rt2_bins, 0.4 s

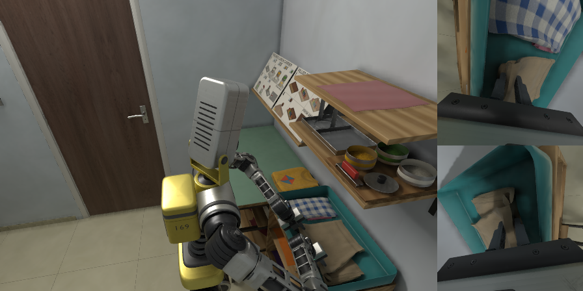R 464 -94 826, 57 0 -82, -82 0 -57, 20. L 461 94 830, 57 0 -82, 82 0 57, 20. Base. Camera -12 -647 1826, 11 84 -53, 99 -16 -5

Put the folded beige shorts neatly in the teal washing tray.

0 120 128 136 128 128 128 209 120 128 136 128 128 128 210 128 128 128
